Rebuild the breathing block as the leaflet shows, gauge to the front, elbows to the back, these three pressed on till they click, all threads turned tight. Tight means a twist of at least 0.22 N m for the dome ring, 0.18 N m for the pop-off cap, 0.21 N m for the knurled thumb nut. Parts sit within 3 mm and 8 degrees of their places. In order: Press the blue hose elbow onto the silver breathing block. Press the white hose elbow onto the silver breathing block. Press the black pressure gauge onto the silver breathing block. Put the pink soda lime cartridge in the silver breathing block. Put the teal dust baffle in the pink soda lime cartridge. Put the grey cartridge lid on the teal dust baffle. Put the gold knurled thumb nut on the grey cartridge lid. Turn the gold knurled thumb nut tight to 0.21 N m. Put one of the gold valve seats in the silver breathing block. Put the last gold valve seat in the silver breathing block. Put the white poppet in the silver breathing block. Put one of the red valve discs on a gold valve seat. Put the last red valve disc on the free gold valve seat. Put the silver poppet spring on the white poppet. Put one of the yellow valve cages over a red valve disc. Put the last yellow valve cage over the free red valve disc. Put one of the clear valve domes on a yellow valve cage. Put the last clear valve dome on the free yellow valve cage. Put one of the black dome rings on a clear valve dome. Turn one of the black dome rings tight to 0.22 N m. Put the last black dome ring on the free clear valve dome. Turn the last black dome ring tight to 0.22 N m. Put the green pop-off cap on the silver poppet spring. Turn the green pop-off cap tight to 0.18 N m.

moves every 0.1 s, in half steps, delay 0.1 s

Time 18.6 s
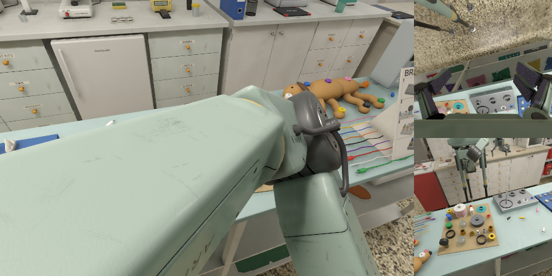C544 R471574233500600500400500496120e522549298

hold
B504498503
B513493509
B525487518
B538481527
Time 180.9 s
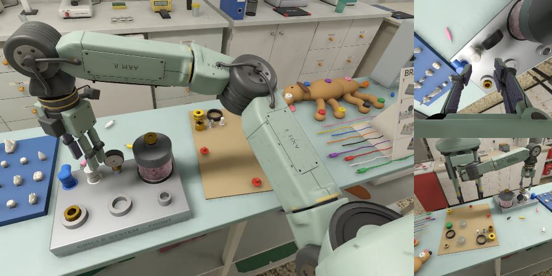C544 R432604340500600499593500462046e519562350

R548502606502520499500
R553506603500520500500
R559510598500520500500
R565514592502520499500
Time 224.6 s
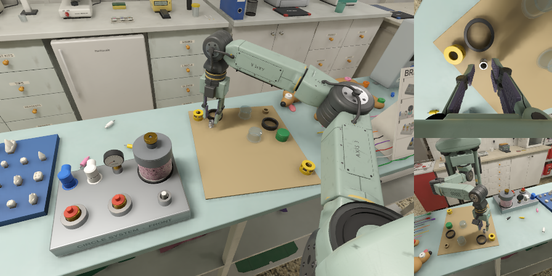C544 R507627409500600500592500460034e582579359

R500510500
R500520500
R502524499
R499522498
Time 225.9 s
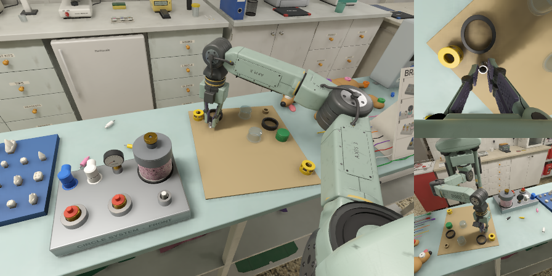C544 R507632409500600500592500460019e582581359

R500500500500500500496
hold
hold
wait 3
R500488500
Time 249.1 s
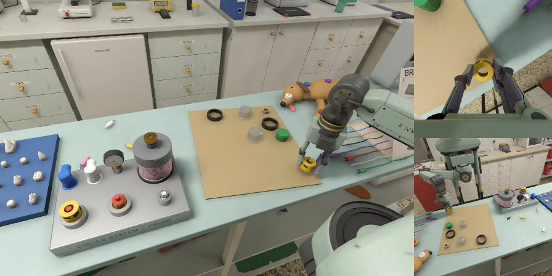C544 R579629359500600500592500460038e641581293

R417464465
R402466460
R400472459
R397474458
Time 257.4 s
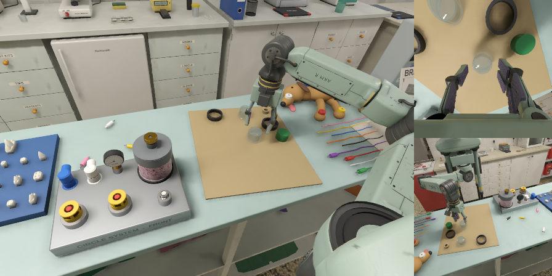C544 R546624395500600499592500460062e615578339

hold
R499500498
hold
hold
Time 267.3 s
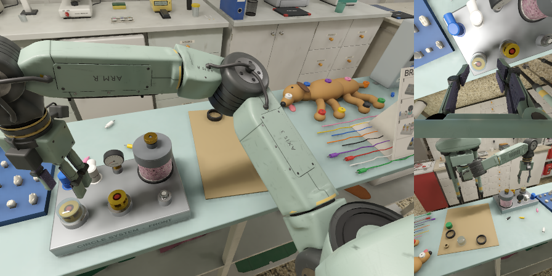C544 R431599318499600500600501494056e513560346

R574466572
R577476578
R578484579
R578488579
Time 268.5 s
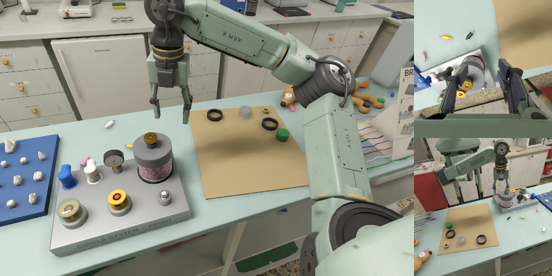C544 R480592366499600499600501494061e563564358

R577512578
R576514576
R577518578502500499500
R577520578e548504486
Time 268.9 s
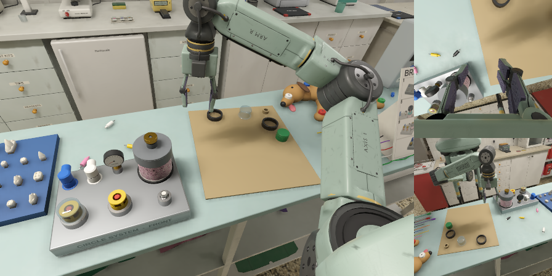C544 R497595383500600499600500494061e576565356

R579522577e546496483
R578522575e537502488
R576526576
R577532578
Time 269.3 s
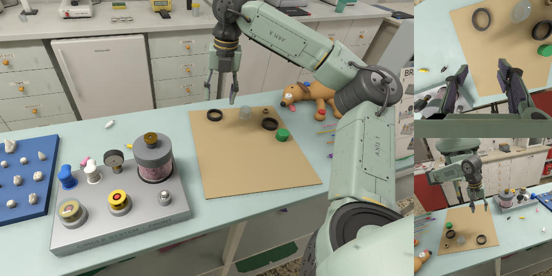C544 R514599399500600500600500494061e585566353

R574536575
R573538573
R571546570
R570554568
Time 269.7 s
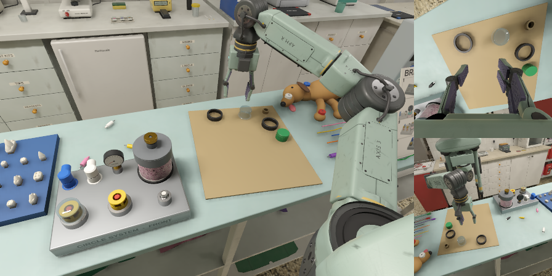C544 R529607415500600499600500494061e590571353

R559564558
R545566546
R525556527
R510538513
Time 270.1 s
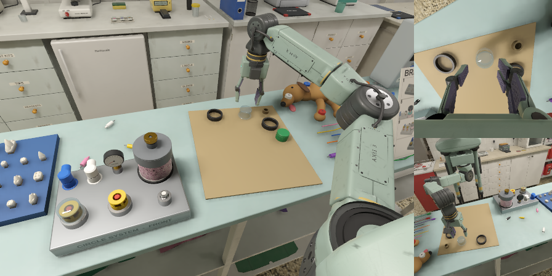C544 R541620426500600499600500494061e592578354

R501518502
hold
R500500500
hold
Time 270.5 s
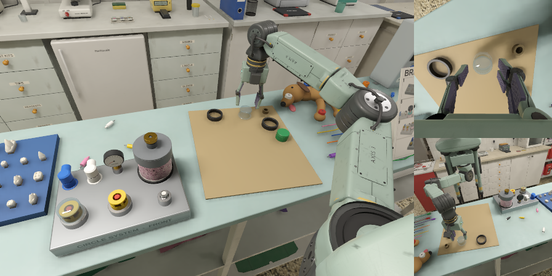C544 R542624427500600500600500494061e593580354

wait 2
R499508498
R498520497
R500534496
R500538496
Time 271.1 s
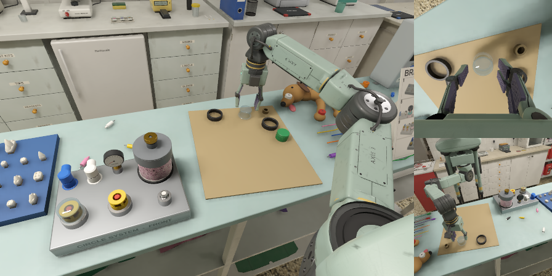C544 R541626427500600500600500494061e593581354

R499534498
R499526498
hold
R500504500
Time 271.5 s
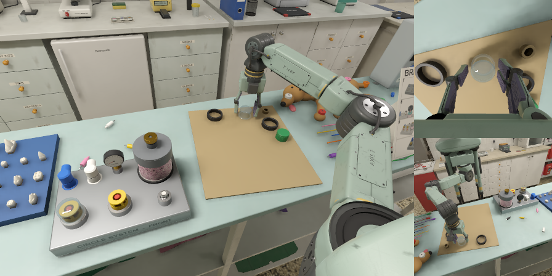C544 R541633426500600500600500494061e595585354

hold
R498500501500500500483
hold
R500500500
hold
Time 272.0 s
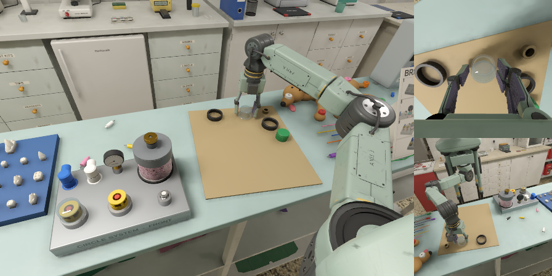C544 R541633426500600500600500494054e595585354

hold
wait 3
R500488500
R501474497
R497464483
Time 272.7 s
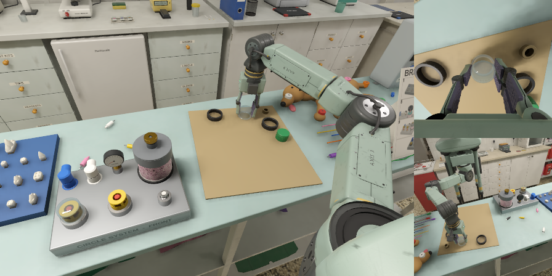C544 R541632426500600500600500494046e595584354

R495464464
R492462435
R489458414e543466466
R481460400e541452460
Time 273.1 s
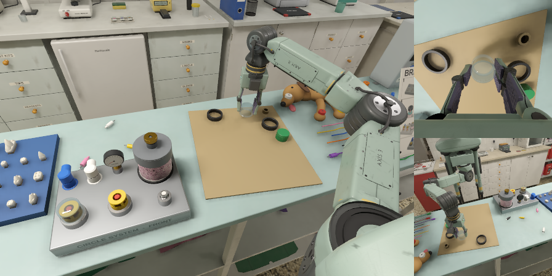C544 R540625419500600500600500494046e599580351

R476464396
R472466392
R469468395
R463468397
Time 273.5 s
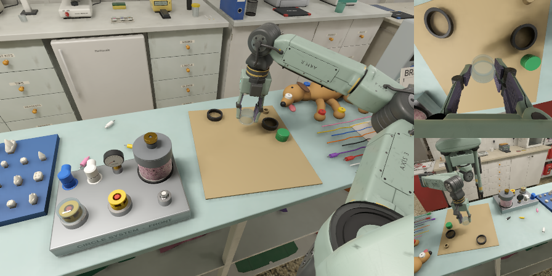C544 R536617397500600501600500494046e607572343

R458470400
R452470401
R446472404e484484505
R441474407e474490515
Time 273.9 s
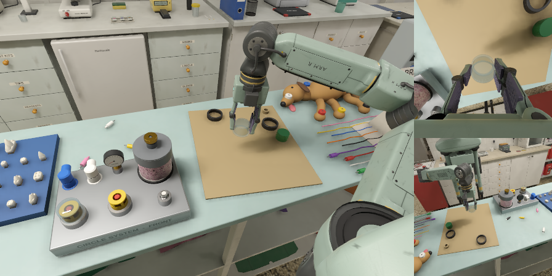C544 R527610376500600501600500494046e608566339

R436476410
R431476413
R423476415e442464520
R417478421e428480535
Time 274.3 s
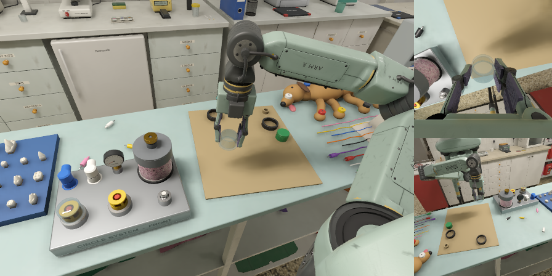C544 R514605357500600501600500494046e602561342

R413480426e413500549
R409482430e405494544
R406486434e395494538
R402488439e387496533
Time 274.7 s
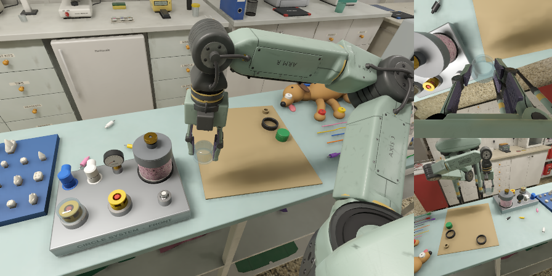C544 R497601341500600501600500494046e585558350

R403494448e384508531
R400496452e380512524
R396500456e382502508
R394508460e389492495
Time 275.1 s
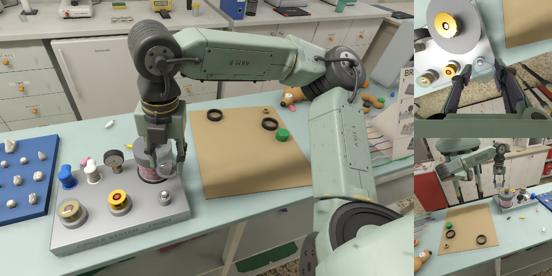C544 R476599330500600500600500494046e560558356

R399518466e397498490
R410532473e408528500
R430542483e424544505
R461542493
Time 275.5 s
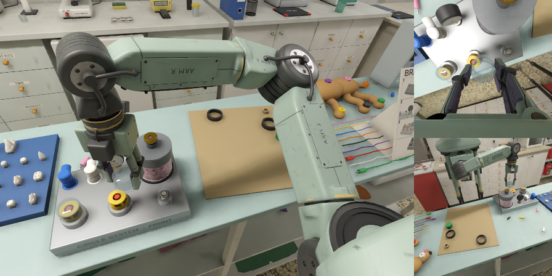C544 R455603322501600500600499494046e537559355

R485536497
R498520501
hold
hold
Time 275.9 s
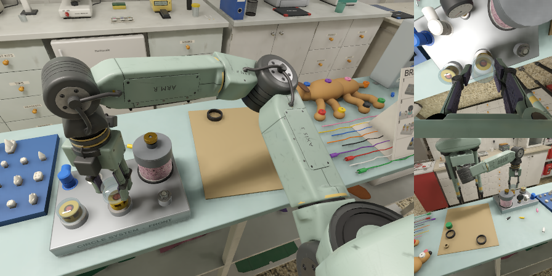C544 R449610320500600500600500494046e531564356

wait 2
R501502502
R503506501
R502508499
R500508500
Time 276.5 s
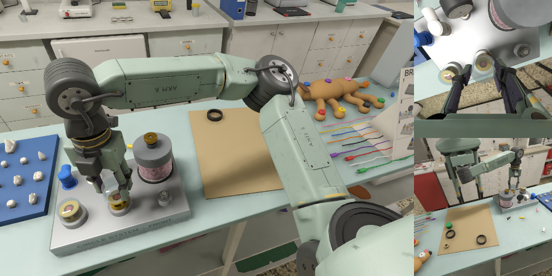C544 R450610321500600500600500494046e532564356

R500508500
R500508500
R501508502
R500508500
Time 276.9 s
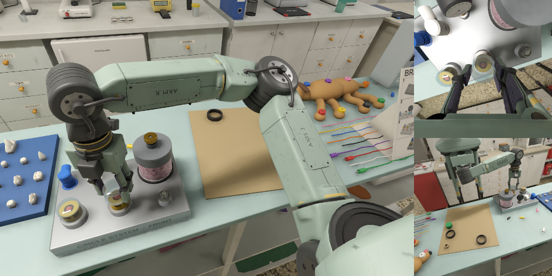C544 R450612321500600500600500494046e532565356

R500510500
R500510500
R500510500
R500510500
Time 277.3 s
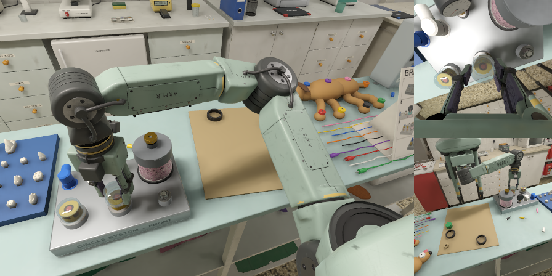C544 R450614321500600500600500494046e532566356

R500510500
R500510500
R500510500
R500510500
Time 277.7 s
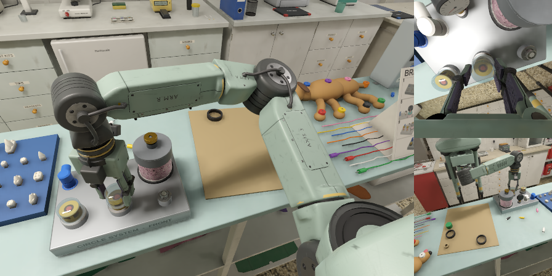C544 R450616321500600500600500494046e532567357

R500510500
R500510500
R500510500
R500510500
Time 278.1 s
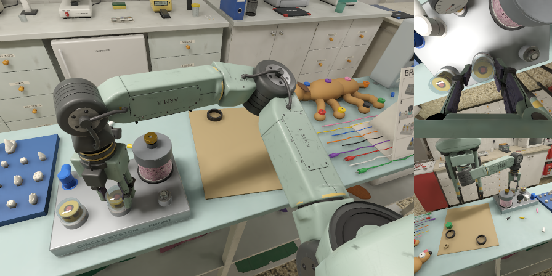C544 R450618321500600500600500494046e532568357

R500508500
hold
hold
R500502500500500500510
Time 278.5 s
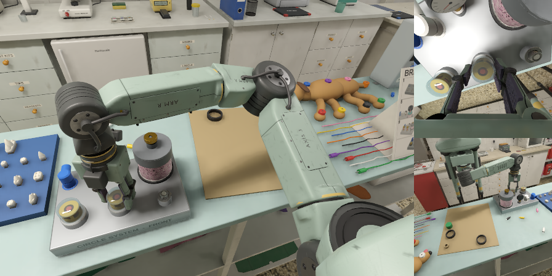C544 R450620321500600500600500494046e532568357

hold
hold
hold
hold
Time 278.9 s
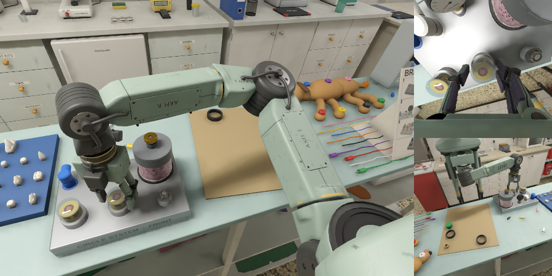C544 R450620321500600500600500494056e532568357

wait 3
R500486500
R500468500
R500442500
R503424501
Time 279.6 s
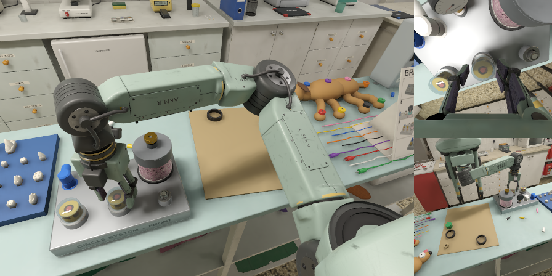C544 R450617321500600500600500494056e532567357

R511426503499496498500e506474490
R526440508499492498500e520484498
R556458521500486500500e550496510
R585468531500478500519e580506518
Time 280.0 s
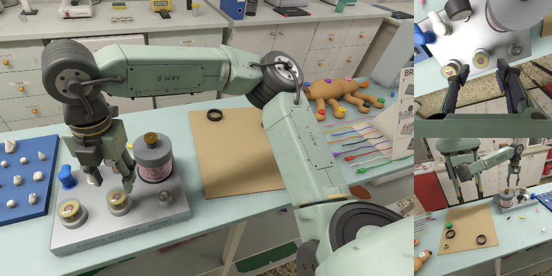C544 R452602321500600500600500497056e534562355

R603484537500472500500e595522521
R605496541500470500500e599532519
R608502546499468498500e611522507
R608506551499468498500e619508493
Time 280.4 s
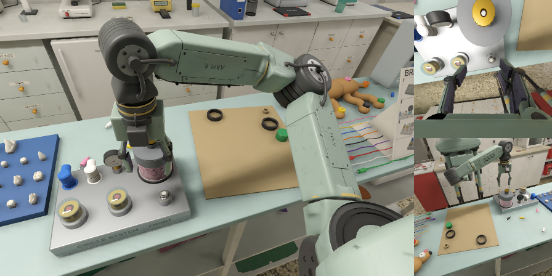C544 R472598329499600500599501515070e553565359

R605510553501468497500e622500480
R602512556501468497500e624498470
R598514557499470498500e612504465
R598516561500470500500e609506457
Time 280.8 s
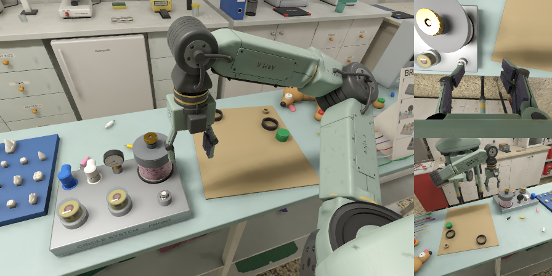C544 R494600340500600500593500537075e579566356

R597518567502468499500e604506451
R592518567501468497500e587506451
R586520568501468497500e578502450
R584522574500470500500e569498448
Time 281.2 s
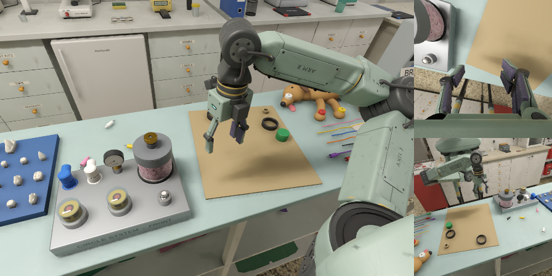C544 R514603353500600500582500557075e600568346

R584524576500470500500e559504454
R582524577502468499500e545518467
R579526584502468499500e536510470
R574526584502470499500e525510479
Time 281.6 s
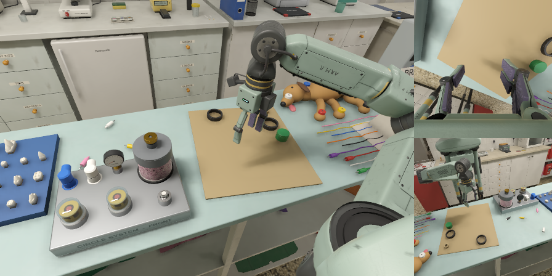C544 R532608369499600499567501574075e613570337

R573528585502470499500e517508485
R569530587502468499500e509506492
R564530590502470499500e503508501
R562532591502470499500e498524513
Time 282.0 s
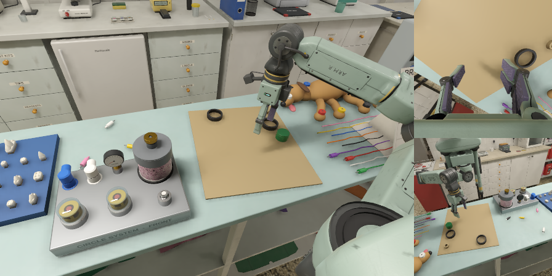C544 R547614387500600499549501587075e617572334

R558538591502472499500
R551542588502474499500
R538542570502478499500
R524538549504484500500
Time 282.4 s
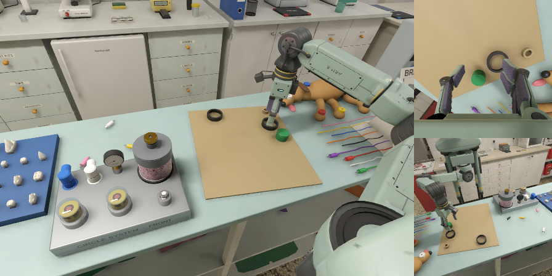C544 R560622406500600499531501595075e616578337

R511536526
R502530511502498499500
R498518501
hold
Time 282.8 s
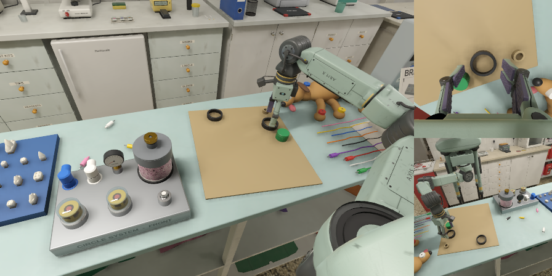C544 R564629413500600500524500597075e615582339

hold
hold
hold
R498510501
R498522501
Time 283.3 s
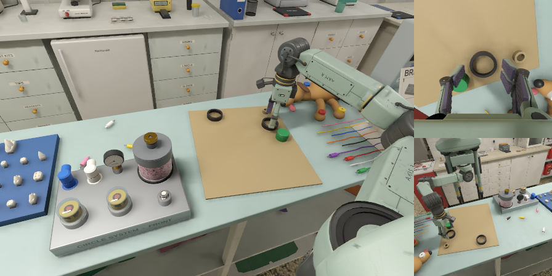C544 R564630413500600500524500597075e615582339

R498528501
R500526500
R500516500
hold
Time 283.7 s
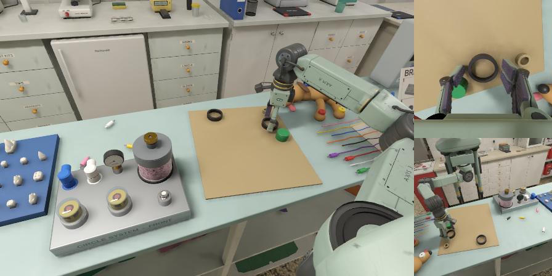C544 R563635413500600500524500597075e615585340

hold
R500500500500500500478
hold
hold
hold
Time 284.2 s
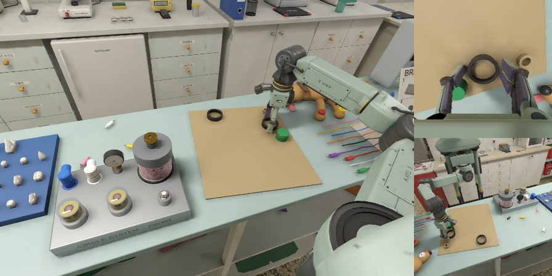C544 R563636413500600500524500597071e615585340

hold
hold
hold
R500500500500500500492
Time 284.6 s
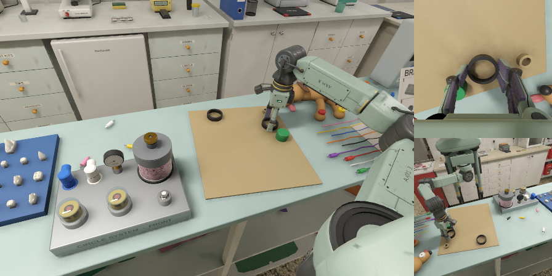C544 R563636413500600500524500597060e615585340

hold
hold
hold
hold
R500486500
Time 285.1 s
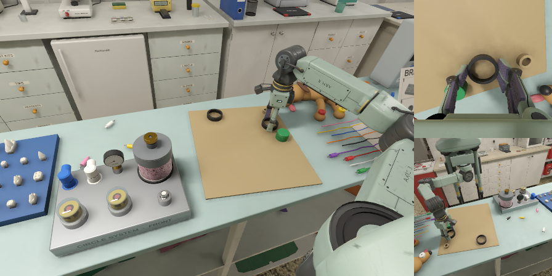C544 R563636413500600500524500597059e616585340

R500470500
R500454500
R497450495500498500500
R486454480500490500500
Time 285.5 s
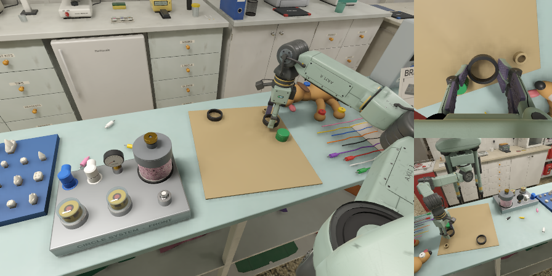C544 R563630413500600500524500597059e615582340

R472458461500480500500
R456460440500470500500
R447462429500464500500e506468483
R441466423498462501500e501454481
